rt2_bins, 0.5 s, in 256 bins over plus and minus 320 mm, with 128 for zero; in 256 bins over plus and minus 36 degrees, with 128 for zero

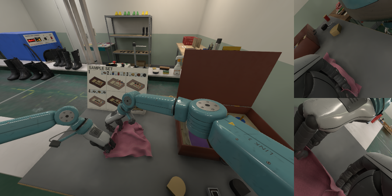R 484 169 29, 0 0 -100, -4 100 0, 19, tips 15 30 125, 21 63 126, 4 64 126. L 378 190 28, 0 0 -100, 18 98 0, 0, tips 14 -45 122, 20 -57 124, 4 -57 124. Base. Head 0 37. Camera 161 0 490, 80 0 -60, 0 -100 0

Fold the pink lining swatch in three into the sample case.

0 128 128 128 128 128 128 180 128 127 128 128 129 128 128 129 128 128 128 128 128 128 128 255 128 128 128 128 128 128 128 128 128 128 128 128 128 128
